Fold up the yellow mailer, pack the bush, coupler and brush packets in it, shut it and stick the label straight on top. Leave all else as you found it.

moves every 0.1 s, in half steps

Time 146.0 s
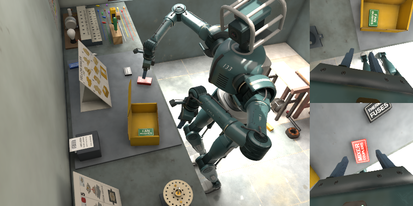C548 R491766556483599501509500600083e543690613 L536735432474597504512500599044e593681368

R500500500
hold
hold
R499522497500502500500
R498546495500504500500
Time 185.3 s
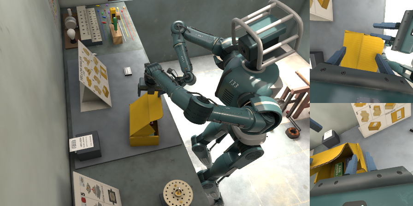C548 R504747493413550497501508600026e539690562 L499727471490596525599508506088e544665393

Re513564528
Re514568522
Re518576524
Re519572520
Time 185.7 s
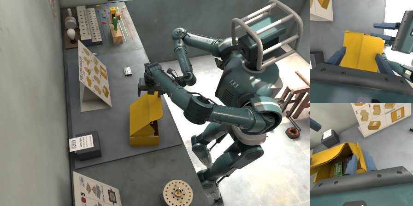C548 R504747493413550498502507600026e542703567 L499727471490596525599508506088e544665393

Re518562513
Re520562509
Re521560508
Re522560504
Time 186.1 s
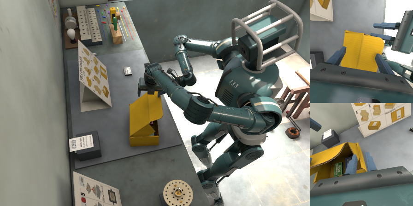C548 R504747493413550498502507600026e546716569 L499727471490596525599508506088e544665393

R500504500498490504474e535546521
R500510500496466509500
R504516502493444514500
R506518501492434516500
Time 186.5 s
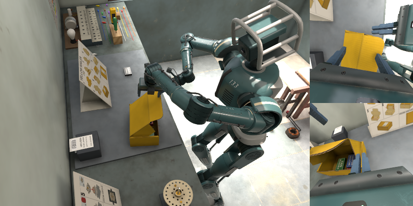C548 R505749493414543473474509596001e558720580 L499727471490596525599509506088e544665393

R510520498492432516500
R508520497494430517500
R508520497494430517500
R506520496493432514500
